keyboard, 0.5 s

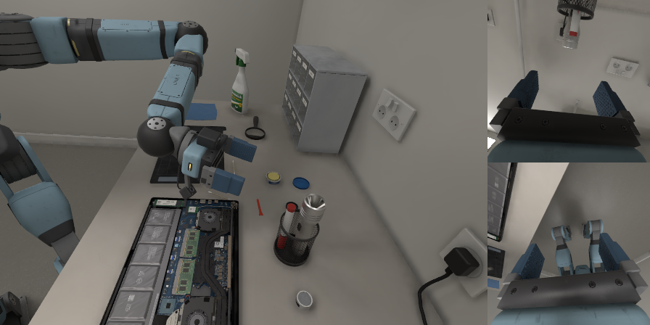R -396 241 124, 0 100 0, -69 0 -72, 94. L 20 276 355, 96 17 -23, 24 0 97, 94. Camera 487, 5 60 80, 100 -8 0

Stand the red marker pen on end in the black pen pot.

esc
